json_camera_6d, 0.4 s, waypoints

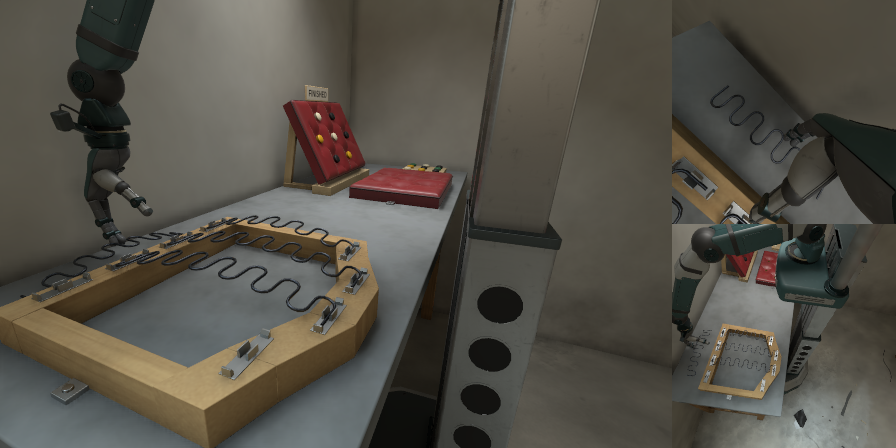R -365 2 595, 54 84 6, -76 46 46, 96, tips 15 -10 123, 21 103 125, 4 105 125. Base. Camera 1072, 2 -95 -32
{"arm": {"position": [-0.365, 0.002, 0.595], "rotation": [-0.354, 0.296, -0.887, -0.761, 0.460, 0.457], "gripper": 0.096, "thumb": [0.015, -0.010, 0.123], "index": [0.021, 0.103, 0.125], "middle": [0.004, 0.105, 0.125]}, "base": [0.000, 0.000, 0.000]}

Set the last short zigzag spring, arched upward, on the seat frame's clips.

{"arm": {"position": [-0.370, 0.027, 0.605], "rotation": [-0.354, 0.295, -0.887, -0.760, 0.461, 0.457], "gripper": 0.053, "thumb": [0.015, 0.017, 0.124], "index": [0.021, 0.078, 0.125], "middle": [0.004, 0.083, 0.125]}, "base": [0.000, 0.000, 0.001]}
